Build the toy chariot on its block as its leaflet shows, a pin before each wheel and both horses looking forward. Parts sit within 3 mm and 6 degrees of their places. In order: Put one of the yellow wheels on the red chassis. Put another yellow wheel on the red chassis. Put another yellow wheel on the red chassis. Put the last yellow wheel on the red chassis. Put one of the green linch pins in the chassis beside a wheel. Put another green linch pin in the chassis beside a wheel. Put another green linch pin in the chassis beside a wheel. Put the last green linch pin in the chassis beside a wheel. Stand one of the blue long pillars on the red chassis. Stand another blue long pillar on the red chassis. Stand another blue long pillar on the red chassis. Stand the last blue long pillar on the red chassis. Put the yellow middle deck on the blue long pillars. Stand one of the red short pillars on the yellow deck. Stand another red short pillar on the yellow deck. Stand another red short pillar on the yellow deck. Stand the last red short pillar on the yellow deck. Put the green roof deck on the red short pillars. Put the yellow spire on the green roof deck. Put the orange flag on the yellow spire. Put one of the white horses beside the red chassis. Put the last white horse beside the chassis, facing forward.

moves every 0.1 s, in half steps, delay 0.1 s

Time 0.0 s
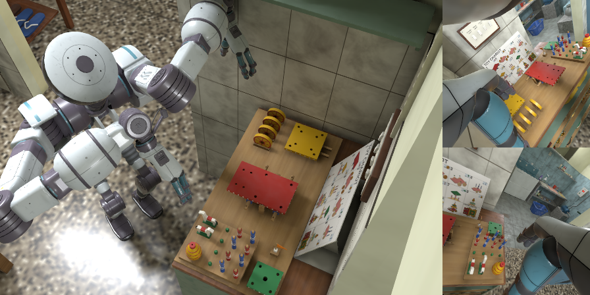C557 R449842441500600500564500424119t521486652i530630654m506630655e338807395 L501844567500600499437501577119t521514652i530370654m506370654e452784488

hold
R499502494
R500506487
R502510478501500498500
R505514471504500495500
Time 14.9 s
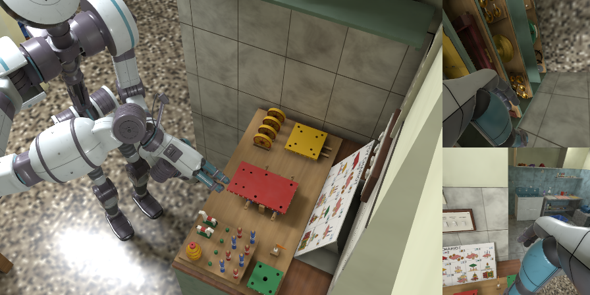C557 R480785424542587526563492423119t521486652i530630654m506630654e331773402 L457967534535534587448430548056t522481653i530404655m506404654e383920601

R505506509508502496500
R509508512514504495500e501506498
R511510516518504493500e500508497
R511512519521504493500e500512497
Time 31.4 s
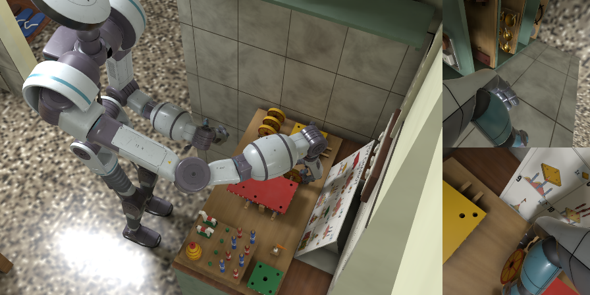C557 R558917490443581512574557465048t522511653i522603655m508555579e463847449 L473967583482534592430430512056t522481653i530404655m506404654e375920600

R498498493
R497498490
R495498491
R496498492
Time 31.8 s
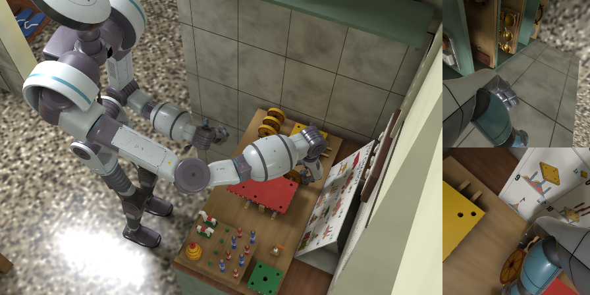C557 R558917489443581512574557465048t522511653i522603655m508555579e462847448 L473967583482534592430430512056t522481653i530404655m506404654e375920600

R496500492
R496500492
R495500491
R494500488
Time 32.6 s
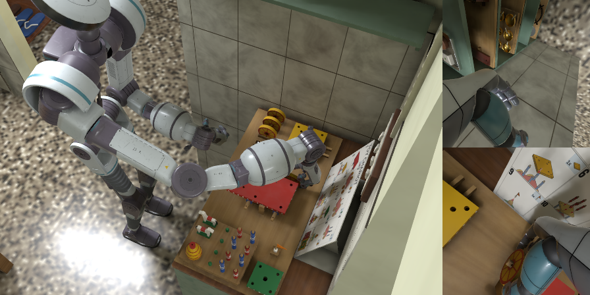C557 R555917484443581512574557465048t522511653i522603655m508555579e460848443 L473967583482534592430430512056t522481653i530404655m506404654e375920600

R495500491
R496500492
hold
hold
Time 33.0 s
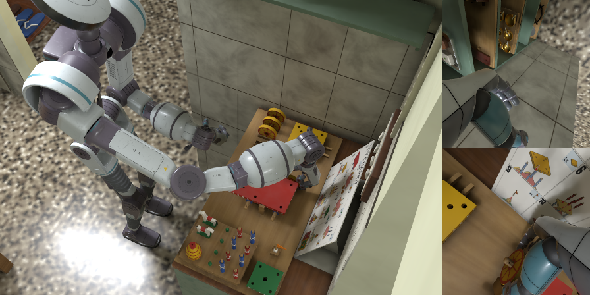C557 R555917483443581512574557465048t522511653i522603655m508555579e459848442 L473967583482534592430430512056t522481653i530404655m506404654e375920600

R500500500
hold
Rt500510500i500491500
Rt500501500i500499500
Rt500499500i500501500
hold
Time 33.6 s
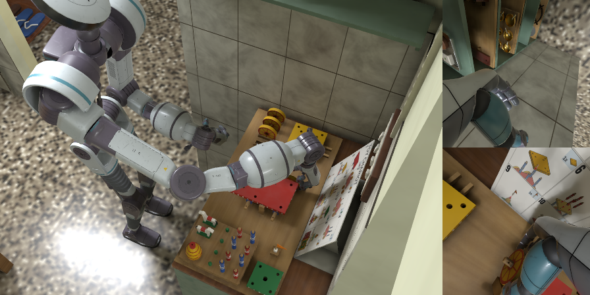C557 R555917483443581512574557465050t522510653i521605655m508555579e459848442 L473967583482534592430430512056t522481653i530404655m506404654e375920600

Rt500499500i500501500
Rt500499500
Rt500495500i500504500
Rt500495500i500506500m500499506
Ri500505500m500500507
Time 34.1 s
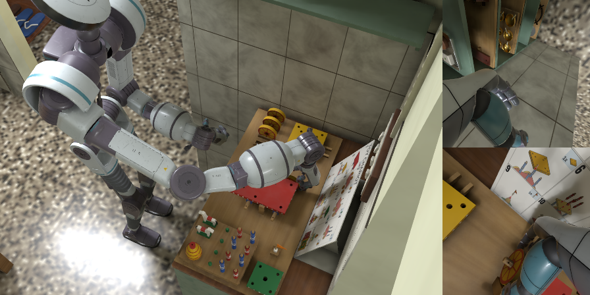C557 R555917483443581512574557465056t522505653i521609655m508555580e459848442 L473967583482534592430430512056t522481653i530404655m506404654e375920600

Rt500499500i500502500m500501509
R503494500m500500507
R511484499m500499506
R521470496m500499504
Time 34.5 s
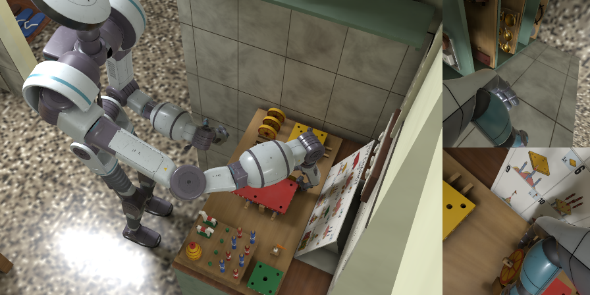C557 R555916483443581512574557465058t521504653i521611655m508555590e459848442 L473967583482534592430430512056t522481653i530404655m506404654e375920600

R528462494
R524458506498500496500
R513456525494500488500e505480491
R491462554490500480500t500499500i500501500e488494473
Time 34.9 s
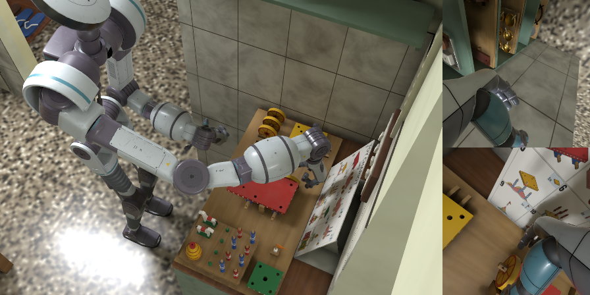C557 R560908483444582511575556465058t521504653i521611655m508554593e462843444 L473967583482534592430430512056t522481653i530404655m506404654e375920600

R467472585485500471500
R446484612483500464500
R435492627481500460500
R432498630479500458500
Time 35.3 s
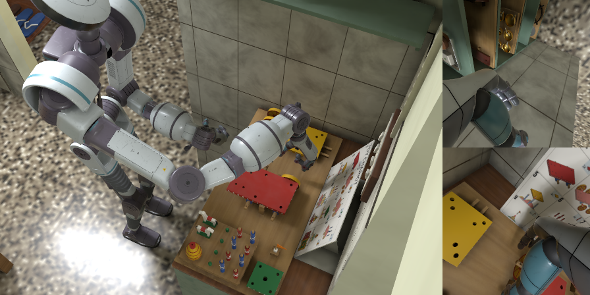C557 R552904504468595500586529459059t521503653i521612655m508554593e458847438 L473967583482534592430430512056t522481653i530404655m506404654e375920600

R431500631479500458500e502524527
R430504630479500458500e513522545
R430506630479500458500e518522565
R434516624479500461500e520528579
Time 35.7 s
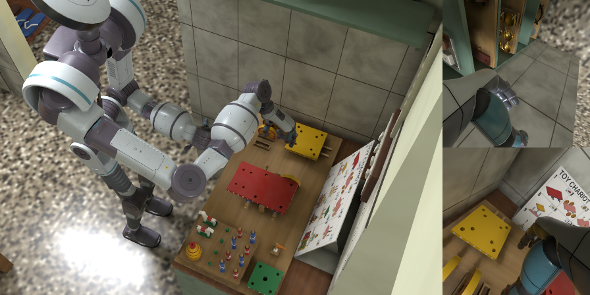C557 R539904529498599486590496457059t521503653i521612655m508554593e459852446 L473967583482534592430430512056t522481653i530404655m506404654e375920600

R445522607481500465500e519526580
R459530579485502473500e513524568
R479528540
R496522512495500496500
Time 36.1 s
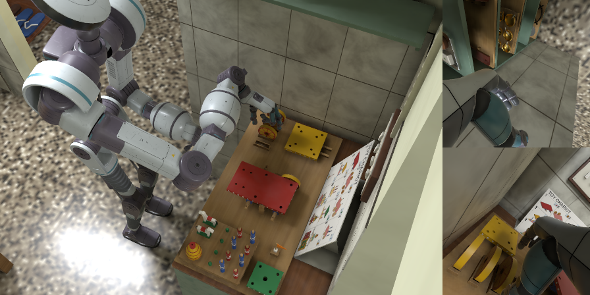C557 R531908545517596477587475458059t521503653i521612655m508554593e462856457 L473967583482534592430430512056t522481653i530404655m506404654e375920600

hold
hold
hold
hold
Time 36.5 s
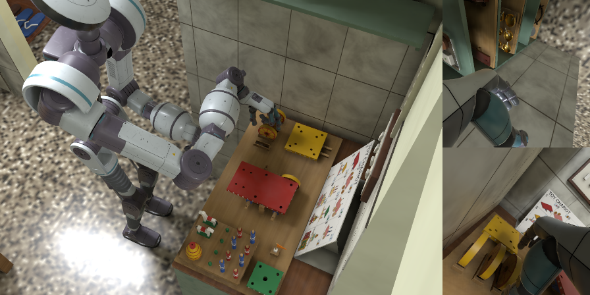C557 R531910545517596476587474458059t521503653i521612655m508554593e462857460 L473967583482534592430430512056t522481653i530404655m506404654e375920600

R502520494502500501500
R506538489503500500500
R506542489
R506526492
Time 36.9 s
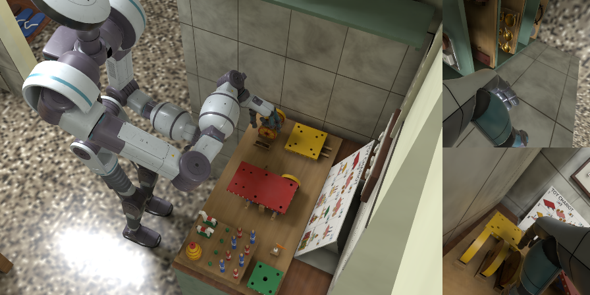C557 R532916544517596477587474458059t521503653i521612655m508554593e460860459 L473967583482534592430430512056t522481653i530404655m506404654e375920600

R502512497
hold
hold
Rt500503500i500498500
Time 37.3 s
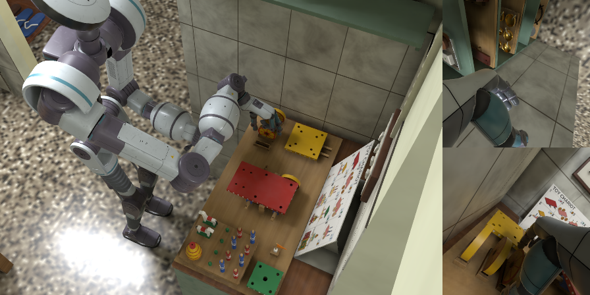C557 R532917543517596477587474458059t521503653i521612655m508554593e460860459 L473967583482534592430430512056t522481653i530404655m506404654e375920600

Rt500504500i500496500
Rt500504500
Rt500504500i500496500
Rt500504500i500496500
Rt500504500i500496500
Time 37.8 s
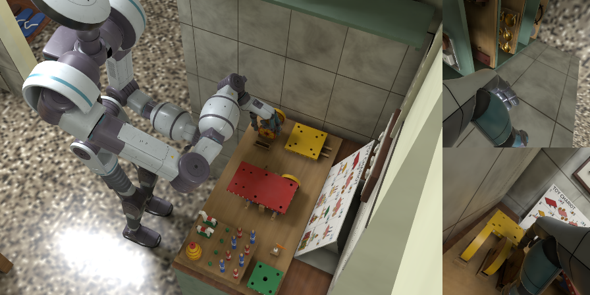C557 R532917543517596477587474458051t522509653i521607655m508554593e460860459 L473967583482534592430430512056t522481653i530404655m506404654e375920600

Rt500504500i500501500
Rt499500500i500499500
Rt500506500i501493500m500500499
Rt500512500i501486500m500500496
Rt501516499i501483499
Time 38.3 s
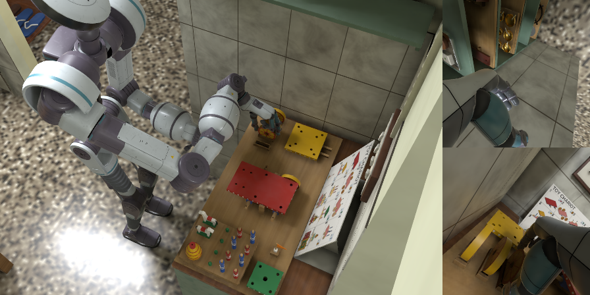C557 R532917543517596477587474458048t521511653i522605655m508554591e460860459 L473967583482534592430430512056t522481653i530404655m506404654e375920600

Rm500500496
Rt501517499i501483499m500500496
Ri502483499m500500496
R500486500m500500496
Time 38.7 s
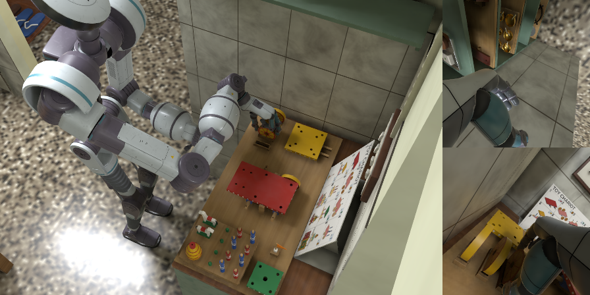C557 R532917543517596477587474458047t521512653i521605655m508554586e460860459 L473967583482534592430430512056t522481653i530404655m506404654e375920600

R500464500m500500496e511480496
R500456490500500497500
R498470470496500495500m500500496
R495492441493500487500
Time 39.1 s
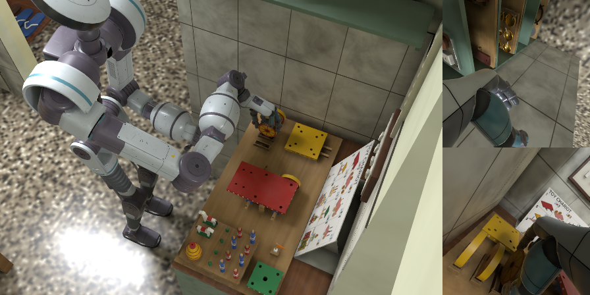C557 R532911542518595477587473458047t521511653i522605655m509554582e461857457 L473967583482534592430430512056t522481653i530404655m506404654e375920600

R493504414489500479500e479490433
R491516394486500472500m500502499e471488420
R490522386485500471500e464490416
R491524394487500475500e464496426
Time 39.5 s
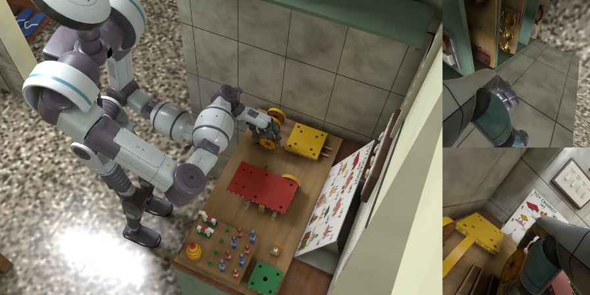C557 R531912524533589470581456461048t521511653i522604655m509555579e457855445 L473967583482534592430430512056t522481653i530404655m506404654e375920600

R493520411489500479500e467496441
R495516438491500485500e475498460
R497514465e484502478
R497510485e495502491
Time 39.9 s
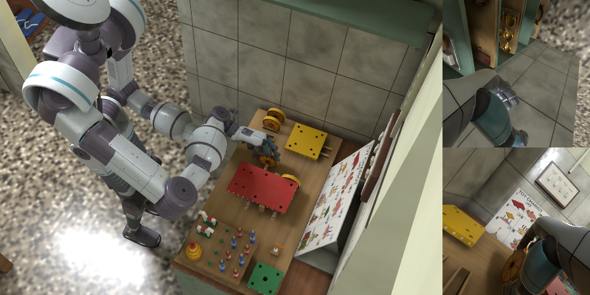C557 R531916507545582464574443464048t521511653i522604655m509556579e449855431 L473967583482534592430430512056t522481653i530404655m506404654e375920600

hold
hold
R500500500
hold
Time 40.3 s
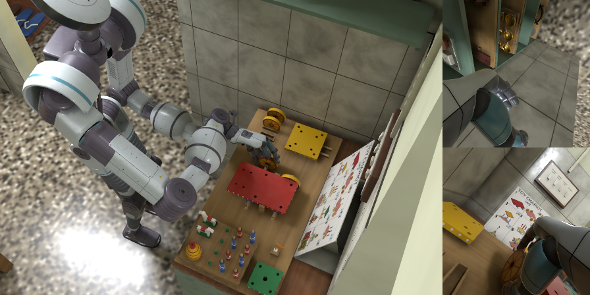C557 R530916506545582463574443464048t521511653i522604655m509556579e449855431 L473967583482534592430430512056t522481653i530404655m506404654e375920600

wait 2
R501502498
R501502496
R498502493
R496500495
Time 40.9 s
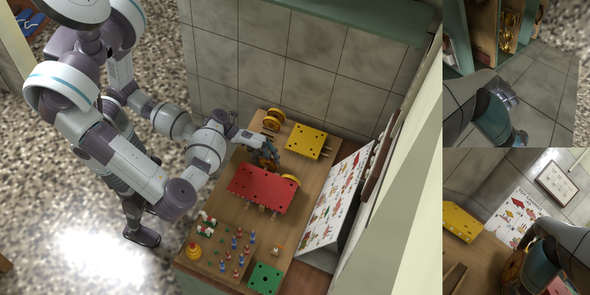C557 R531917506545582463574443464048t521511653i522604655m509556579e449855430 L473967583482534592430430512056t522481653i530404655m506404654e375920600

R496500495
R498500493
R496500492
R496500492
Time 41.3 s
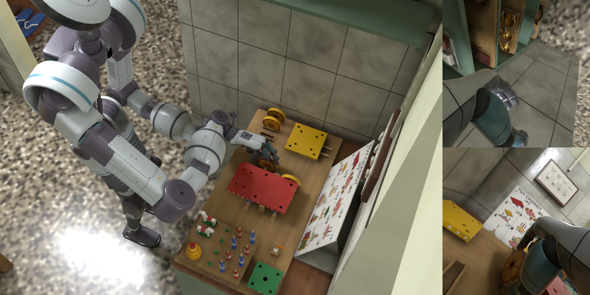C557 R530917504545582463574443464048t521511653i522604655m509556579e448855429 L473967583482534592430430512056t522481653i530404655m506404654e375920600

R496500495
hold
hold
hold
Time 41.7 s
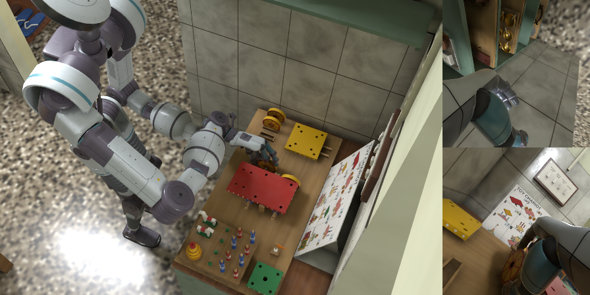C557 R529917503545582463574443464048t521511653i522604655m509556579e448855428 L473967583482534592430430512056t522481653i530404655m506404654e375920600

R498500499
R498500493t502517499i501483499
R496500489
R494500488
R493500489
